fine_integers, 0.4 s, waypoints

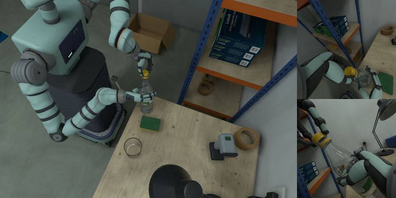R 512 -69 162, 52 82 -23, 85 -45 27, 44, tips 13 12 105, 18 76 107, 4 61 106. L 483 -51 265, 19 -34 -92, -42 -88 23, 25, tips 14 -20 105, 18 -57 106, 3 -57 105. Camera 656 -521 954, -15 45 -88, 93 36 3
51234,-6863,16193,-17306,-13115,-16010,4389,1305,1210,10497,1782,7588,10718,413,6131,10625,48253,-5127,26532,27616,-5702,3681,2461,1390,-1961,10467,1839,-5651,10564,314,-5712,10530

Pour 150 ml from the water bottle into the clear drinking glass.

51389,-6745,16208,-17407,-13078,-15867,2888,1925,3821,10082,1700,6356,10812,355,5080,10322,48167,-4772,27066,27634,-5678,3663,976,1290,-3161,10167,1739,-4751,10264,327,-5328,10419
